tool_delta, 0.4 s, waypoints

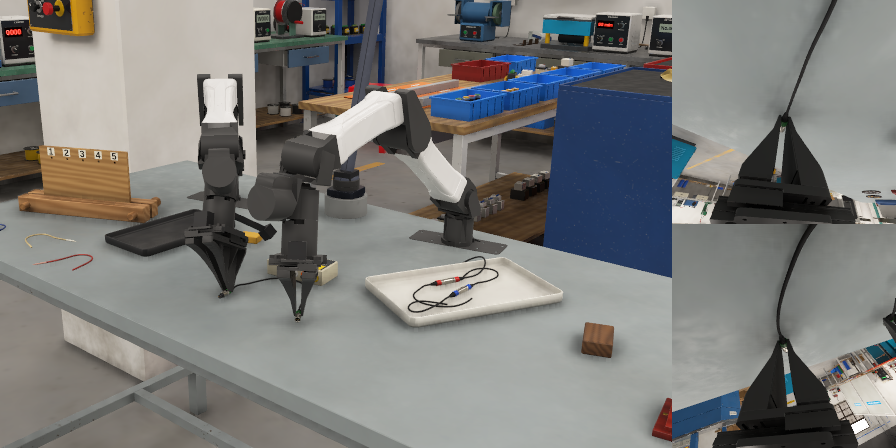R -185 548 1313, -4 85 -52, 87 -23 -43, 9. L -55 543 1203, -3 95 -31, 100 2 -3, 9. Camera 564, 0 31 95, 100 -1 0

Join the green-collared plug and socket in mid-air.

R501509477497506494491 L478497432503494516491
